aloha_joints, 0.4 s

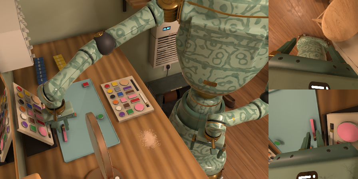R joints 71 45 -57 41 99 -102 -22, 570 -510 839, -1 0 -100, 71 -70 -1, 19. L joints 17 8 -46 94 51 -117 85, 346 60 667, 0 0 -100, 0 -100 0, 110. Torso joints 305. Base. Camera 1029 -32 1651, -67 -25 -70, -36 93 1
[0.300, 0.137, -0.796, 1.648, 0.886, -2.036, 1.484, 1.00, 1.244, 0.777, -0.994, 0.711, 1.735, -1.779, -0.379, 0.17, 0.305, 0.000, 0.000, 0.000]

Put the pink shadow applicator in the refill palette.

[0.300, 0.137, -0.795, 1.647, 0.886, -2.036, 1.483, 1.00, 1.241, 0.779, -0.994, 0.717, 1.726, -1.766, -0.305, 0.17, 0.305, 0.000, 0.000, 0.000]
